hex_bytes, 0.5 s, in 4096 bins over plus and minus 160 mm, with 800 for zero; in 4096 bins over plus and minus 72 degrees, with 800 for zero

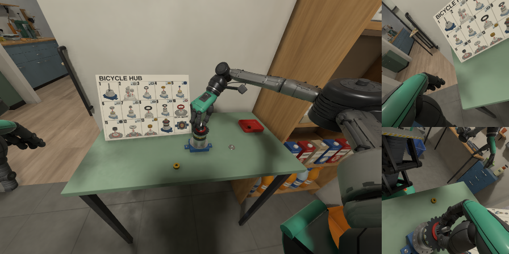R 62 318 431, 1 100 0, -79 1 -61, 16, tips 15 31 124, 25 62 125, 5 62 125, -10 40 61, -21 40 55. L -354 253 178, 0 100 0, 41 0 -91, 96, tips 15 12 123, 21 -106 124, 4 -106 125, -13 -107 122, -28 -104 102. Base. Camera 448, 3 61 79, 100 -6 0

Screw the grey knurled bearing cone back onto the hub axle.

80D800800805804E1DFDB80080080080080080080080080080180B7D97FC8107E1800800800800800800000800800800800800800800800800800800800800800800800800800
